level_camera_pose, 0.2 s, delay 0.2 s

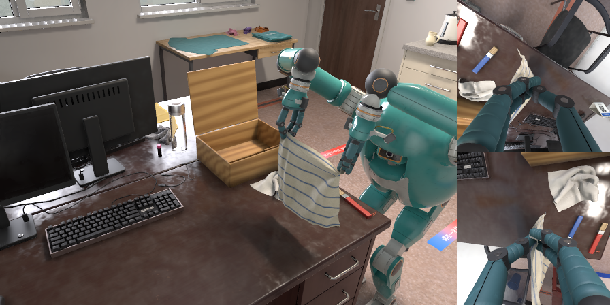R 184 510 982, -20 97 -13, 80 24 55, 0, tips 0 -5 146, 12 1 145, -12 5 148. L 316 507 784, -23 97 -10, -44 -19 -88, 0, tips 0 -7 141, 12 3 143, -12 -4 147. Base. Camera 810, 0 51 86, 100 -1 0
R546628495480597487580524555000t500500500i500500500m500500500 L579627446477597490456481412000t500500500i500500500m500500500 B500500500

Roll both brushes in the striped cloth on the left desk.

Rt500516491i500490495m500484492 Lt500481486i500515491m500523486
